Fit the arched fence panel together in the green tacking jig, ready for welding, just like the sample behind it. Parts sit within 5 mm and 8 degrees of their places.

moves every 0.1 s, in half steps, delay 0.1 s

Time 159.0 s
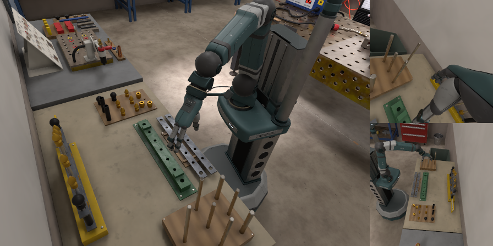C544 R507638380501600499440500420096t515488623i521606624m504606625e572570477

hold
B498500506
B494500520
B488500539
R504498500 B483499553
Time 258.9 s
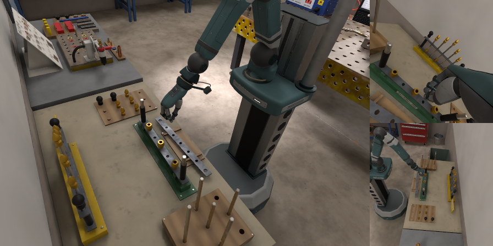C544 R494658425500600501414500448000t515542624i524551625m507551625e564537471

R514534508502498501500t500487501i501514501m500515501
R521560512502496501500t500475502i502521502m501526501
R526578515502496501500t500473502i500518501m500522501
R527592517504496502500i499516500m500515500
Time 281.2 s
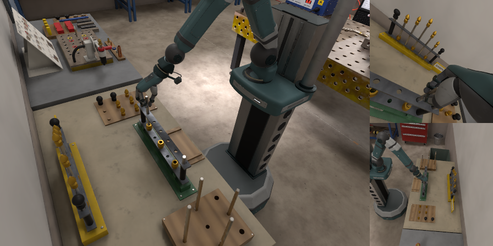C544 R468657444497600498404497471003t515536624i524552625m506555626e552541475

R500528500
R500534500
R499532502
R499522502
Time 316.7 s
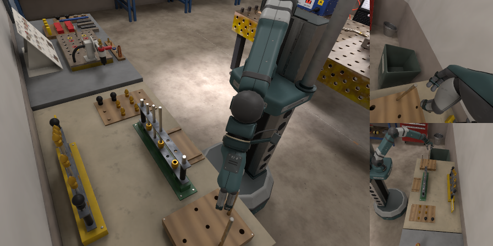C544 R534638325500600501465501406032t515523624i524570625m506570625e569555431

R523530462498494499500
R511518483
hold
R500500500
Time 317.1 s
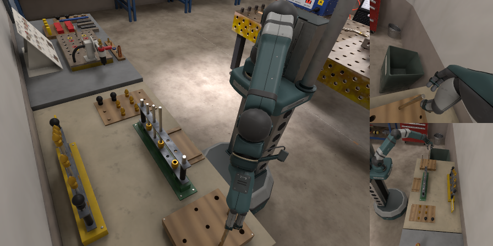C544 R537642320500600500468500405032t515523624i524570625m506570625e570559427

R500498500500500500500
hold
R500500500
R500504500t500504500i500495500m500496500
R498522499
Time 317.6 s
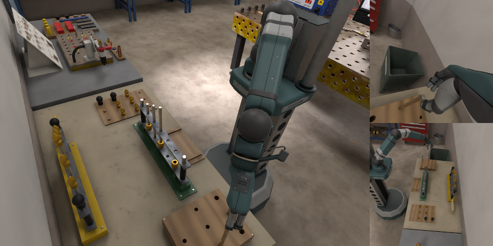C544 R537643320500600500468500405031t515524624i524570625m506569625e569559426

R498546499t500504500i500495500m500496500
R498576499t500504500i500494500m500496500
R499594502i500495500m500496500
R499584502t500503500i500494500m500496500
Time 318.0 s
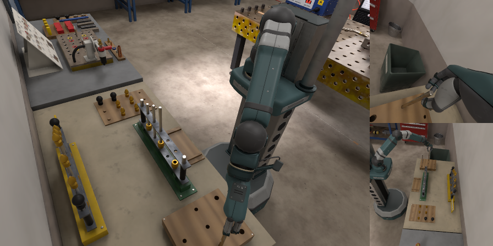C544 R537657320500600501468501405019t515529624i524562626m506564625e568564422

R500562500t500504500i500494500m500496500
R500532500i500494500m500496500
Rt500504500i500494500m500496500
R499500502t500504500i500494499m500495500
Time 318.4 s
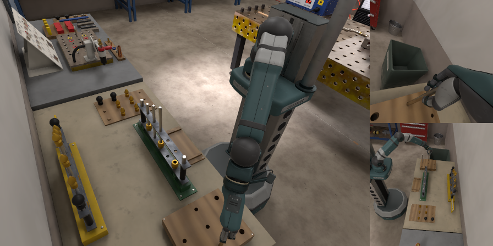C544 R537665319500600500468500405010t515533624i524556626m506559625e567568420

Rt500504500i500495499m500495500
Rt499500500i500499500m500495500
Rt500501500i499499500m500500499
Rt500506498i499498499m500499499
Rt501508498i499497499
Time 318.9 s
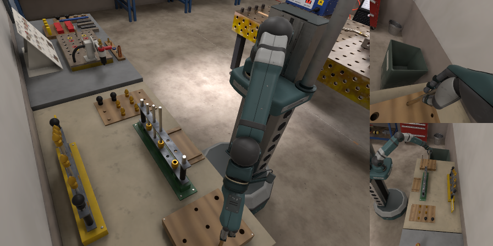C544 R537665320500600500468500405006t515533625i524553626m506556625e567568420

Rt500506498
Rm500497499
Ri499497499
R500498500
R500484500
R500468500
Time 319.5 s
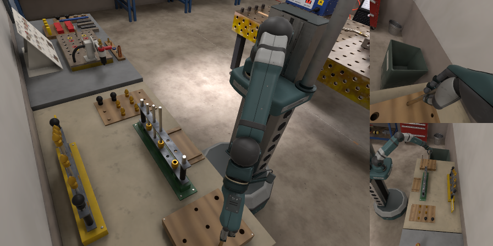C544 R537665320500600500468500405004t515535624i524552625m506556625e567567420

R500460500
R500460500t501506499
R500474500t501507498m500497498
Ri499497499m500496498
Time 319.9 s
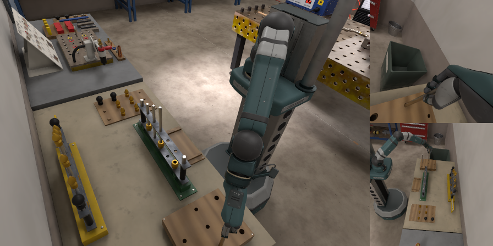C544 R537658319500600500468500405004t515535624i524552625m506556625e568564422

hold
hold
Rt501507498i499496498
Rt500507498
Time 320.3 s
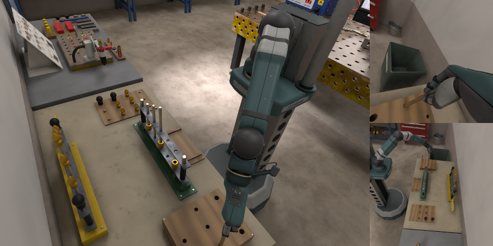C544 R537657319500600500468500405003t515536624i523552625m506556625e568564422

Ri499496499
hold
hold
hold
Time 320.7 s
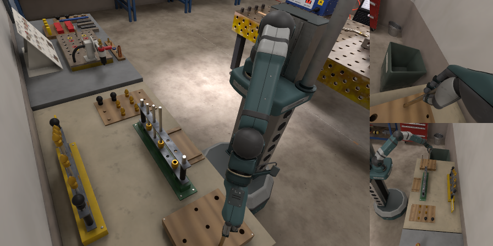C544 R537657319500600500468500405003t515536624i523552626m506556625e568564422

hold
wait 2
R499488502497500501500
R501472503495500502500
R499448506495500502500
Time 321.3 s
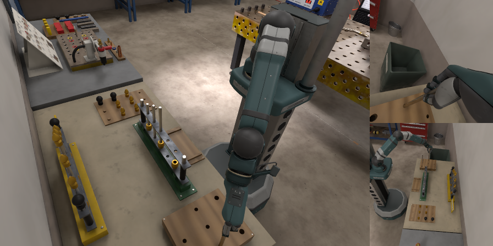C544 R537656319500600499468499405003t515536624i523551626m506556625e568563423

R495430509495502502500
R488418521
R481416535500504500500
R468426553500508500500
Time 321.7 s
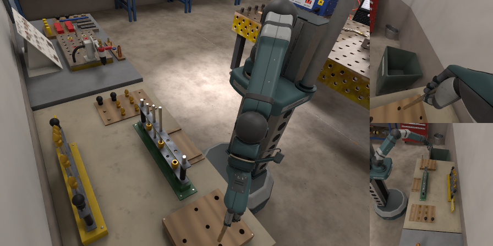C544 R535639324498600496466496406003t515536624i523551626m506556625e570554431

R456442567500512500500
R447458576500514500500
R440470583500514500500
R436478586502516501500
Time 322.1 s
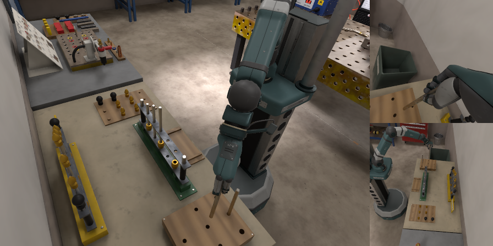C544 R526630337498600495458495409003t515536624i523551626m506556625e570545443

R434480587503518499500
R432482586503518499500
R432482586500518500500
R431482588500520500500
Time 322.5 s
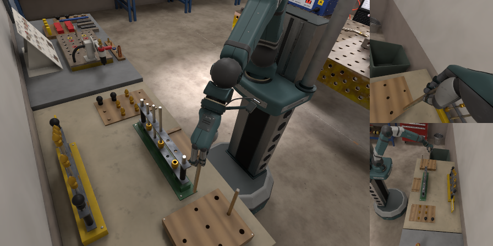C544 R513626355498600496447496415003t515536624i523551626m506556625e569540454

R431482588502520501500
R433484589502520501500
R436484590502520501500
R448484595502520501500
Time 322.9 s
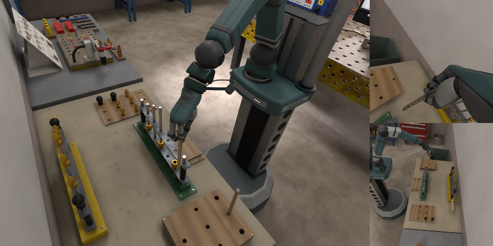C544 R498623375497600496434495425003t515536624i523551626m506556625e569537463

R457486598502518501500
R471494598502518501500
R481502597500516500500
R489512583502514501500
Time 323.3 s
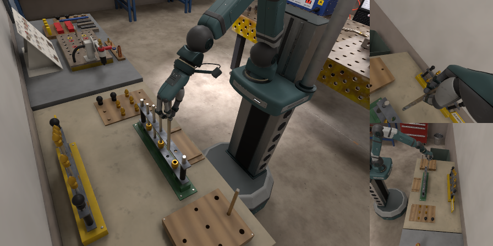C544 R493621393497600496426495433003t515536624i523551626m506556625e574534472

R492518569503512499500
R493518546
R494514527500504500500
R498508512500502500500
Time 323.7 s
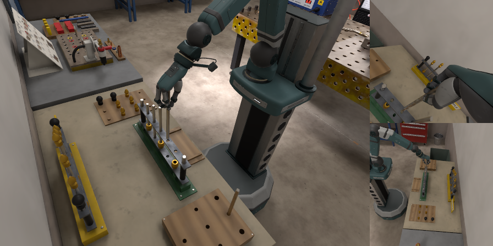C544 R491625405497600497421496439003t515536624i523551626m506556625e576533475

R497502505
hold
hold
R502502501
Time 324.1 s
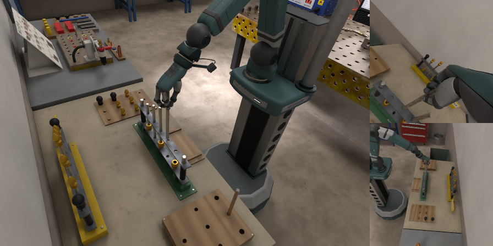C544 R491626406497600497421496439003t515536624i523551626m506556625e575533475

R503504499
R504506497
R504506497
R503508499
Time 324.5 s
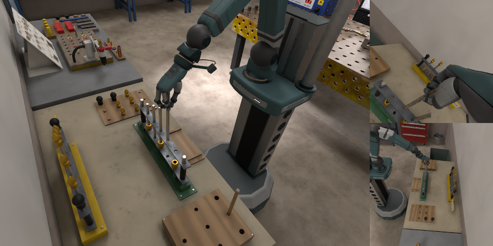C544 R492627405497600497421496439003t515536624i523551626m506556625e575533475

R502510501
R500510500
R500508500
hold
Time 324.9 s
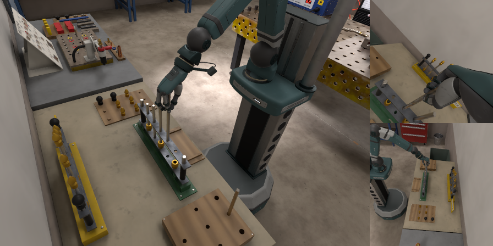C544 R492629405497600497421496439003t515536624i523551626m506556625e574533474

hold
R500500500
hold
hold
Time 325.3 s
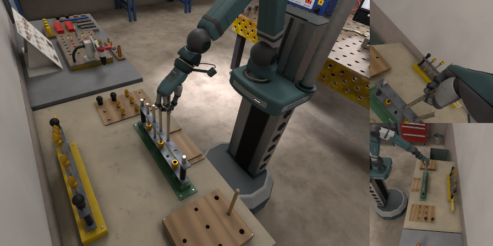C544 R492630405497600497421496439003t515536624i523551626m506556625e574533474

R501508503
R500522504498502499500
R498544504498504499500
R496560503498504499500
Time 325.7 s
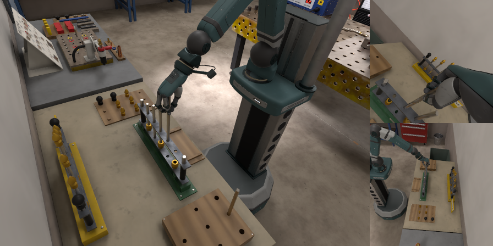C544 R492635406497600497420496440003t515536624i523551626m506556625e572534472

R497570501
R500572500
R500566500
R500552500
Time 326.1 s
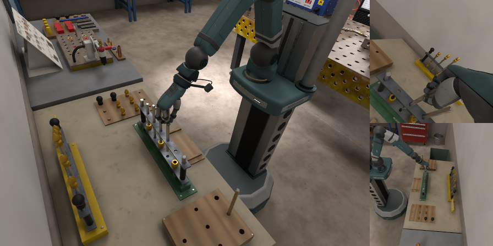C544 R491648406498600496419496441003t515536624i523551626m506556625e564537467

R500534500
R502520501
R502508501
hold
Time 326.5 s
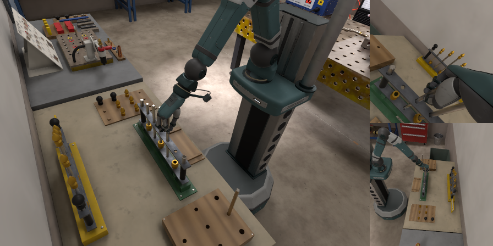C544 R491655406498600496419496441003t515536624i523551626m506556625e561539464

hold
R498504499
R498510499503498499500
R498520499
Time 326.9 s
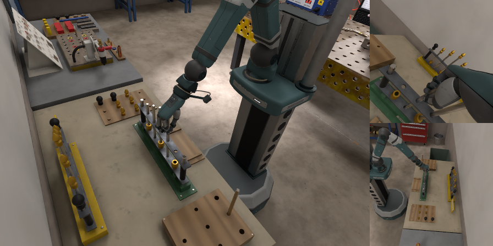C544 R491656406498600497420496441003t515536624i523551626m506556625e560540464

R498528499
R500532500
R500532500
R500524500
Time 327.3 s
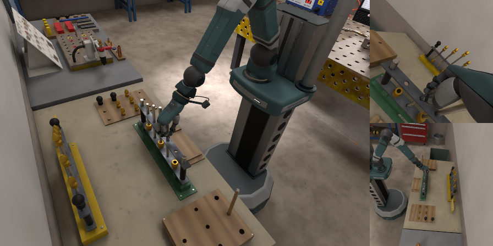C544 R491664405498600497420497440003t515536624i523551626m506556625e556542461

R500514500
hold
hold
hold
R499500502t501505499i499497499m500497499
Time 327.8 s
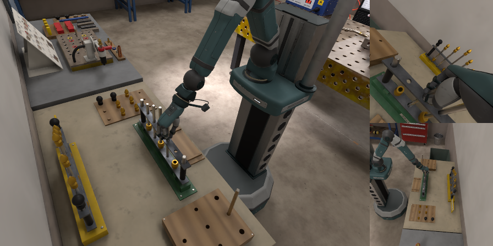C544 R491665406498600497420497440003t515535624i523551626m507556625e555543460

Rt500502500i500499500m500499500
R500500500t500499500i500501500m500501500
Rt500497500i500504500m500503500
Rt500495500i500506500m500505500
Rt500486500i500516500m500514500
Rt500491500i500515500m500511500
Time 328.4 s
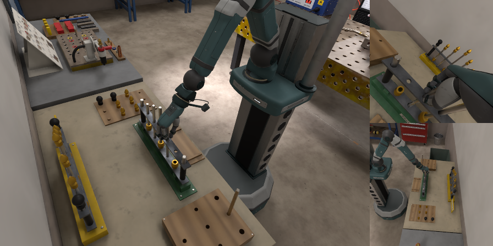C544 R491665405498600497420497440011t515531624i523556626m507560625e555543460

Rt500495500m500507500
hold
hold
R500496500
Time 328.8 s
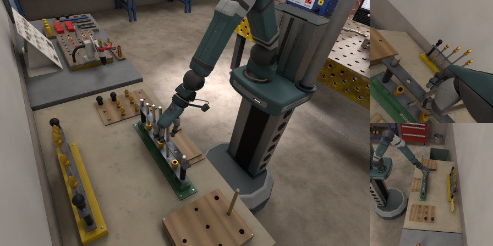C544 R491665405498600497420497440030t515524624i523569626m507569625e555543460

R500478500
R501456498
R508436486500496500500
R517426468501492498500
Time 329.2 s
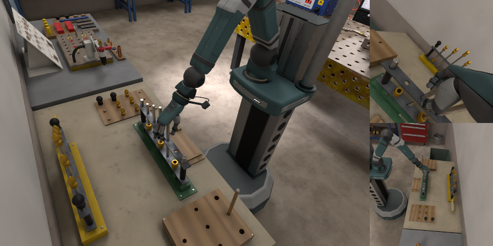C544 R491659405498600497420497440030t515524624i523569626m507569625e560540463

R526436444501486498500
R535456424503482499500
R539474409501480498500
R541486401500480500500
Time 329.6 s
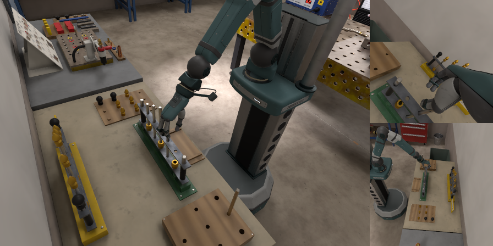C544 R497647392499600498427498432030t515524624i523569626m507569625e565538462

R546494400500478500500
R553500404500478500500
R563502411500480500500
R574504420500480500500
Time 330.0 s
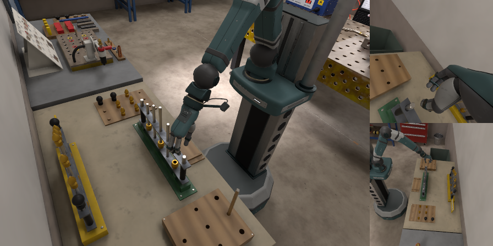C544 R508646370499600499440499420030t515524624i523569626m507569625e565541453

R583506429500478500500
R592506437500478500500
R596506446501480498500
R600508452501480498500
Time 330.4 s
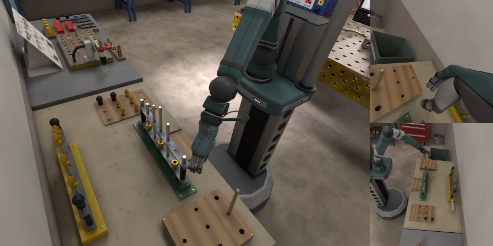C544 R524647358499600499452499412030t515524624i523569626m507569625e570543448

R599512454500480500500
R590516456500480500500
R572516464500484500500
R551514473500490500500
